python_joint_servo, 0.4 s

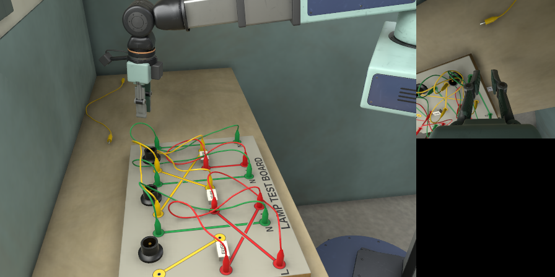R joints -25 83 93 93 0 -79 9, 648 276 82, 7 4 -100, 27 -96 -2, 23. Torso joints 706. Base. Camera 119 967 528, 38 -76 -53, -90 -44 -2
arm.servo_j([-0.429, 1.454, 0.093, 0.093, 0.007, -1.377, 0.153])
arm.gripper.move(0.023)
torso.move(0.706)
base.move(0.000, 0.000, 0.000)

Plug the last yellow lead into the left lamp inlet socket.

arm.servo_j([-0.275, 1.414, 0.175, 0.175, 0.331, -1.790, 0.715])
